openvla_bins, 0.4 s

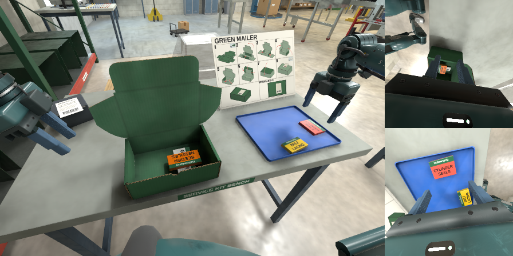R 436 -59 588, 0 76 65, 33 62 -72, 91. L -281 29 375, 33 64 69, -25 -65 72, 40. Base. Camera 1249, 0 -75 -66

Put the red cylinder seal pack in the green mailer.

133 127 130 128 128 128 211 128 128 128 128 128 128 94 128 128 128
